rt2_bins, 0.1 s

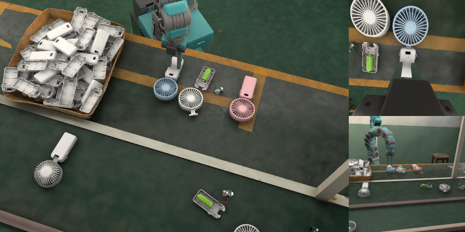R 422 -168 792, 4 -4 -100, -71 -71 0, 23. Camera 1127 -519 1922, -41 20 -89, 46 89 -1

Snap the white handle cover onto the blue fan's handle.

0 128 128 128 128 128 128 214
